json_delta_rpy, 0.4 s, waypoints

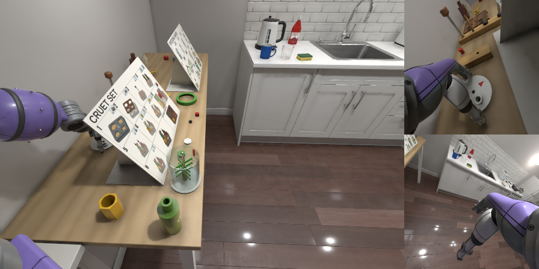R 415 -222 1326, 0 0 -100, 100 0 0, 96, tips 15 -12 123, 21 106 124, 4 106 125, -13 107 122. L 379 635 921, 0 0 -100, -70 -72 0, 96, tips 15 12 123, 24 -106 124, 6 -106 125, -10 -40 66. Base. Head 28 42. Camera 101 39 1423, 66 35 -67, 47 -88 0

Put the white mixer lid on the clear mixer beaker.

{"right": {"position": {"x": 0.2, "y": 0.0, "z": -0.3}, "thumb": {"thumb_x": 0.0, "thumb_y": 0.1, "thumb_z": 0.0}}, "left": {"position": {"x": 0.4, "y": -0.1, "z": -7.2}, "rotation": {"roll": 0.0, "pitch": 0.0, "yaw": -0.1}, "thumb": {"thumb_x": 0.1, "thumb_y": 0.1, "thumb_z": 0.0}, "index": {"index_x": -0.5, "index_y": 0.4, "index_z": -0.4}, "middle": {"middle_x": -0.1, "middle_y": -0.2, "middle_z": 0.0}, "ring": {"ring_x": 0.0, "ring_y": -0.2, "ring_z": -0.7}}, "head": {"pan": -0.1, "tilt": -0.1}}
